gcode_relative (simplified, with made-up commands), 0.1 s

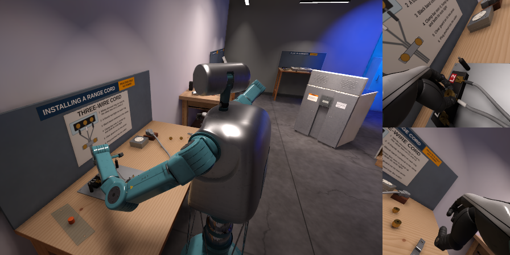R 376 -498 132, 65 2 -76, 76 -16 64, 18, tips 17 23 106, 17 70 108, 6 44 75. L 616 188 48, 0 0 -100, -93 38 0, 11, tips 19 -33 124, 27 -60 125, 4 -58 124. Base. Camera -133 673 723, 39 -80 -45, -89 -45 4

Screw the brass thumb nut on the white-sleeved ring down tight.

T2 G91 G1 X0.1 Y-0.3 Z0.0 A0.1 B0.0 C-3.9 S0.0
T2 M100 (index) -0.4 1.4 -0.1
